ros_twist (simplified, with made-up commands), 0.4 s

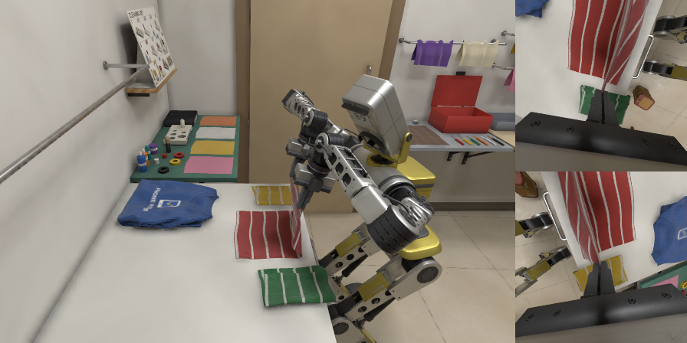R 333 -56 965, 29 -4 -96, 95 -13 29, 2. L 360 137 967, 29 -4 -96, -95 12 -29, 2. Base. Camera 632 927 1526, -15 -87 -48, -99 16 2

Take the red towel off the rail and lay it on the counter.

right_twist: {linear: {x: 0.097, y: -0.014, z: -0.018}, angular: {x: 0.03, y: 0.18, z: 0.02}}
right_gripper: {position: 0.000}
left_twist: {linear: {x: 0.101, y: -0.015, z: -0.022}, angular: {x: 0.02, y: 0.18, z: -0.02}}
left_gripper: {position: 0.000}
cmd_vel: {linear: {x: 0.000, y: 0.000}, angular: {z: 0.000}}
